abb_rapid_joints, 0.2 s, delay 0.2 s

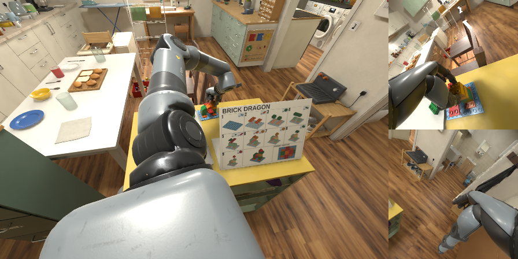R joints 86 42 -40 81 -122 99 -135, 616 -35 1320, 0 0 -100, 100 0 0, 96, tips 17 -13 122, 29 106 123, 6 107 125, -18 107 121. L joints 46 95 -80 68 -108 60 -81, 417 705 953, 0 0 -100, 19 -98 0, 14, tips 17 -25 123, 25 -66 125, 6 -45 63, -14 -43 56. Torso joints 760. Base. Head 71 49. Camera 75 73 1512, 21 62 -75, 95 -33 0
T_ROB_R: MoveAbsJ [85.9,42.0,-39.9,80.5,-122.4,98.7,-135.3], vmax, fine, tool0;
T_ROB_R: g_MoveTo 96.0;
T_ROB_R: Set_thumb [16.9,-12.7,121.9];
T_ROB_R: Set_index [29.1,106.0,123.5];
T_ROB_R: Set_middle [5.6,107.0,124.6];
T_ROB_R: Set_ring [-18.0,106.8,121.1];
T_ROB_L: MoveAbsJ [45.6,95.4,-79.9,67.5,-108.3,59.9,-80.6], vmax, fine, tool0;
T_ROB_L: g_MoveTo 13.9;
T_ROB_L: Set_thumb [17.2,-25.2,123.3];
T_ROB_L: Set_index [25.2,-66.0,124.6];
T_ROB_L: Set_middle [5.6,-45.2,63.4];
T_ROB_L: Set_ring [-13.5,-42.7,56.4];
Set_torso [760.2];
Set_base [0.0,0.0,0.0];
Set_head [70.9,48.9];

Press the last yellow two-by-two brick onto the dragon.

T_ROB_R: MoveAbsJ [86.2,41.5,-40.1,79.8,-122.6,98.6,-135.4], vmax, fine, tool0;
T_ROB_R: Set_thumb [16.8,-12.7,121.9];
T_ROB_R: Set_index [29.1,105.9,123.5];
T_ROB_L: MoveAbsJ [44.7,93.2,-80.3,65.3,-108.4,58.8,-80.5], vmax, fine, tool0;
T_ROB_L: g_MoveTo 0.3;
T_ROB_L: Set_thumb [22.3,-53.2,113.3];
T_ROB_L: Set_index [23.2,-38.9,113.5];
T_ROB_L: Set_middle [5.6,-44.7,63.7];
T_ROB_L: Set_ring [-13.4,-42.7,56.3];
